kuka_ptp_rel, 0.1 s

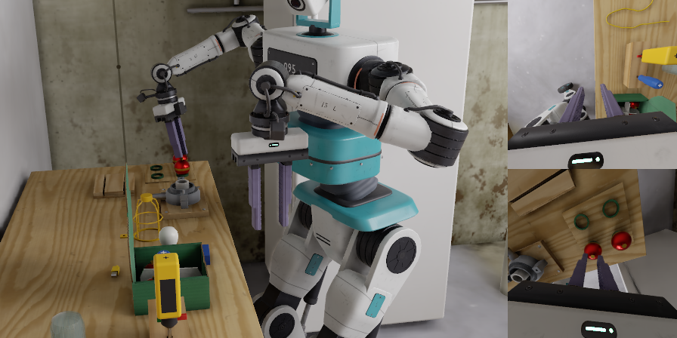R joints 75 114 -99 100 -80 77 -145, 174 -578 84, -13 17 -98, -79 -61 0, 24. L joints 79 65 -62 108 91 -108 -63, 420 340 248, 0 0 -100, 97 -26 0, 40. Torso joints 325. Base. Camera 1025 1291 744, -49 -81 -33, -86 52 -1

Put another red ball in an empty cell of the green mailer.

R: PTP_REL {A1 -0.08, A2 -0.04, A3 -0.40, A4 0.07, A5 -0.12, A6 -0.64, A7 0.04}
